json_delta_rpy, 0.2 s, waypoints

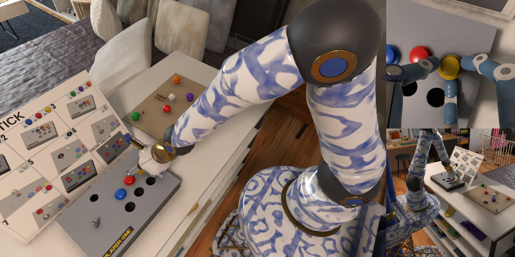R 515 192 888, 49 16 -86, -16 -95 -27, 30, tips 0 -24 147, 21 11 146, -18 11 145. Base. Camera 205 365 1505, 36 -50 -79, -80 -60 3

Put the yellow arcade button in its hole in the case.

{"arm": {"position": {"x": 0.0, "y": 0.1, "z": 0.7}, "grip": 0.30, "thumb": {"thumb_x": 0.0, "thumb_y": -4.8, "thumb_z": 0.0}, "index": {"index_x": 3.8, "index_y": 2.8, "index_z": 0.0}, "middle": {"middle_x": -9.6, "middle_y": 5.5, "middle_z": 1.5}}, "base": {"forward": -0.1, "left": 0.0, "turn_left": 0.0}}
